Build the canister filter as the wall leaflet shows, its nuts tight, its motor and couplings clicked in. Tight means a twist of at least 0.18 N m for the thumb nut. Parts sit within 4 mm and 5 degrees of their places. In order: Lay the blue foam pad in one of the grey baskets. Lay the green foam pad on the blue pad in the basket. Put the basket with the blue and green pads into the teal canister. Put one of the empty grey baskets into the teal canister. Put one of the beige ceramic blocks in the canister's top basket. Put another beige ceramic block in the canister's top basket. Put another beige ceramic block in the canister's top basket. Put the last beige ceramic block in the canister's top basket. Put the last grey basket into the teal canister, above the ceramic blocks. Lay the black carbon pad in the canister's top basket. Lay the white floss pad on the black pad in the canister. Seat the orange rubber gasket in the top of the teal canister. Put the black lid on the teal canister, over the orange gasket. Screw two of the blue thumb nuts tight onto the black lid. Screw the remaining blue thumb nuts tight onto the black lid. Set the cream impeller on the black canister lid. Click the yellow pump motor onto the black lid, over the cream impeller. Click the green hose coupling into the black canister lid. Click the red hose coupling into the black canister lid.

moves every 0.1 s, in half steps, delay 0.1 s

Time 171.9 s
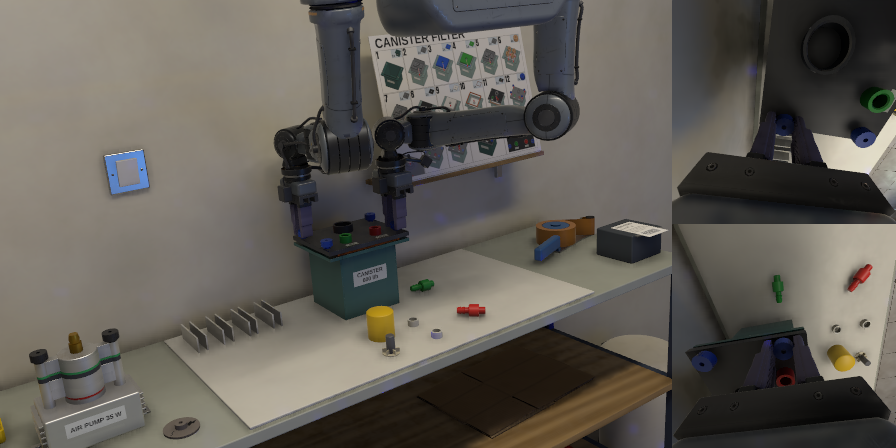C515 R523615646500600500551500414027e604553612 L469615646500600500550500414024e497551565

hold
R500500500500504500500 L500500500500504500500
R500500500500528500500 L500500500500528500500
R500500500500556500500 L500500500500556500500
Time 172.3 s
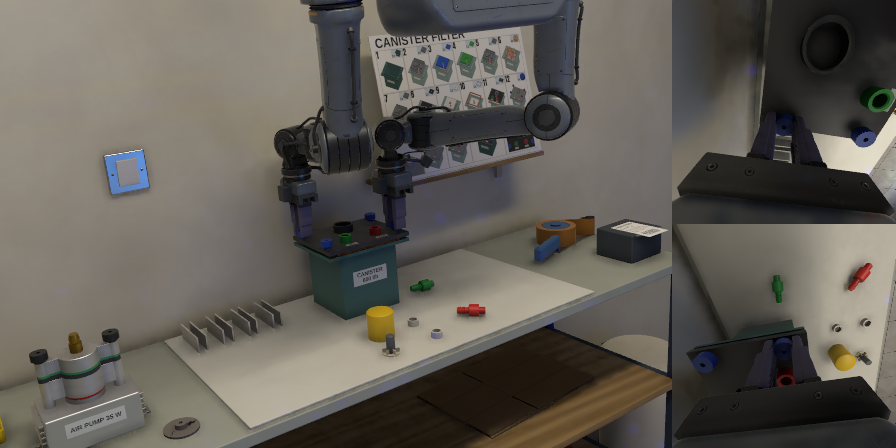C515 R523615646500600500543500410024e605553612 L469615646500600500543500410024e497551565

R500500500500580500500 L500500500500580500500
R500500500500596500500 L500500500500598500500
R500500500500604500500 L500500500500606500500
R500500500500604500500 L500500500500606500500
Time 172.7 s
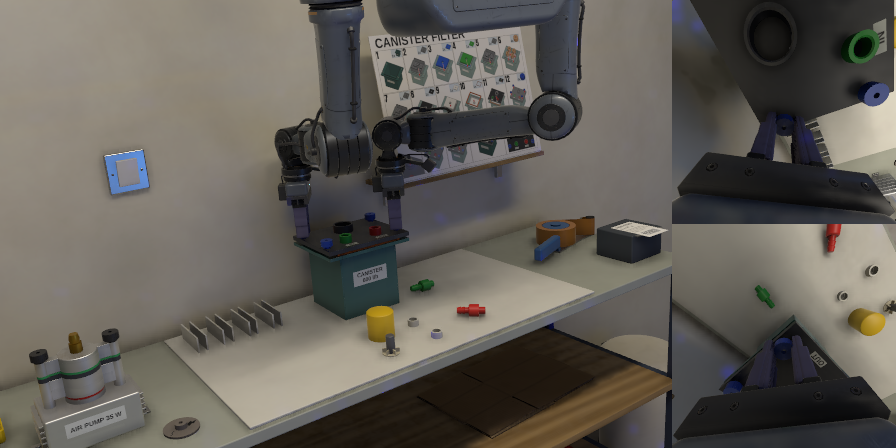C515 R523615646500600500486500401024e606553611 L469615646500600500486500401024e497552562

R500500500500606500500 L500500500500608500500
R498500501500606500500 L502500499500606500500
R498500501500592500500 L500500500500590500500
R500500500500570500500 L500500500500570500500
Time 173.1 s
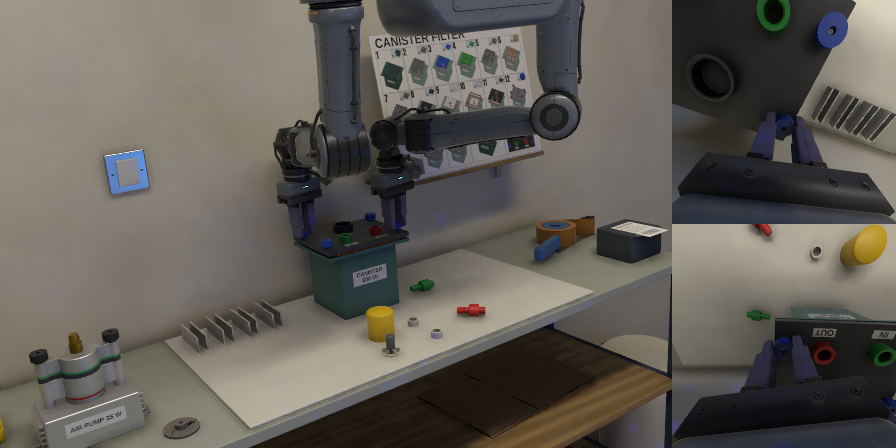C515 R523615646500600500420500439025e606553611 L469615646500600500421500439025e496552560

R501500502500542500500 L499500498500542500500
hold
R501500502
hold
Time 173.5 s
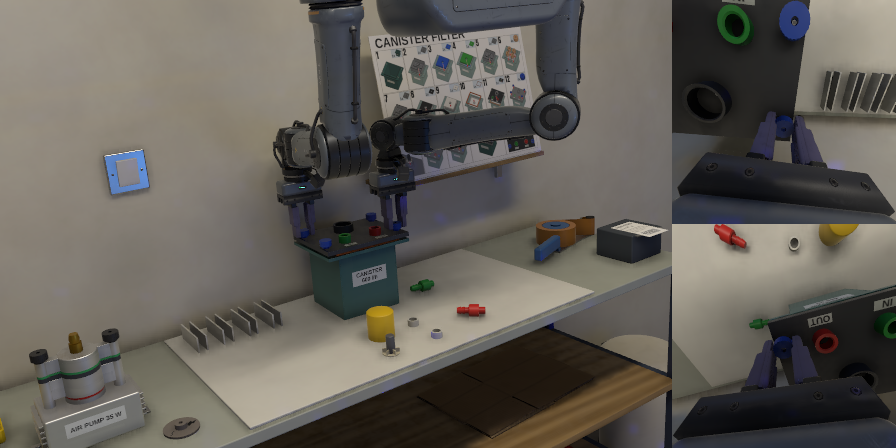C515 R523615645500600500408500460025e606553611 L469615646500600501408500461024e496552560

R501500502500502500510 L499500498500500500510
hold
hold
hold
hold
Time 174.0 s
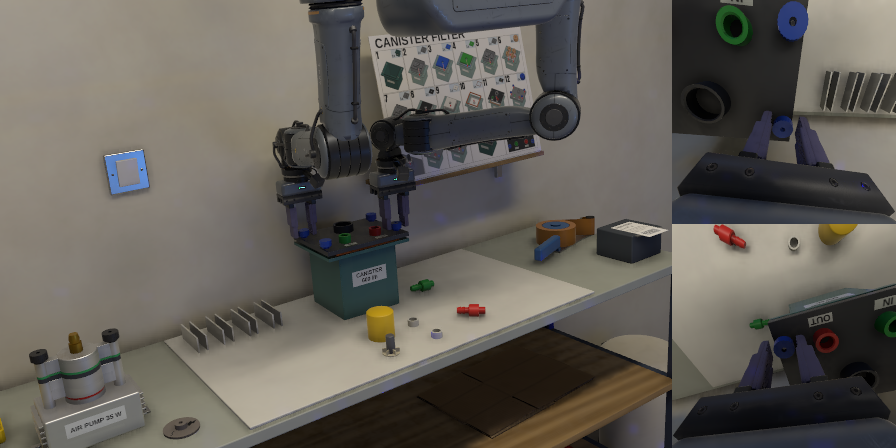C515 R523615646500600500408500461035e606553611 L469615646500600501408500461034e496552560

hold
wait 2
L500500503498472501500
L499500506498442501500
L499498506500420500500
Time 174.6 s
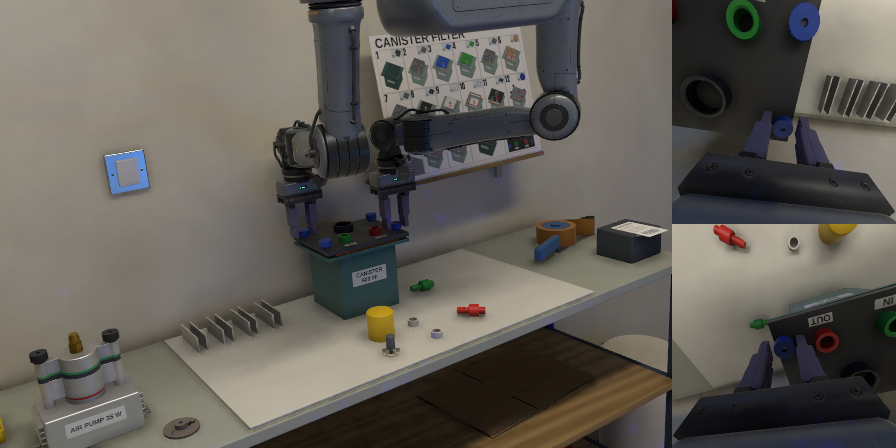C515 R523615646500600500408500461035e606553611 L469615647500600500419500442034e495552560

L500498503500408500500
L500500500500414500500
L500500500500434500480
L500500500500462500500
